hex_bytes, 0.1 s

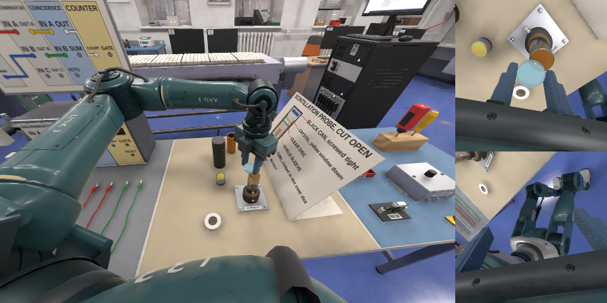R 355 225 62, -51 85 15, 76 52 -38, 110. L 69 333 318, -1 100 0, 63 0 -77, 36. Base. Head 18 41. Camera 499, 0 66 75, 100 0 0

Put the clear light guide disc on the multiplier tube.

80080080080080080000082A8348267FD803812BF9800800800800800
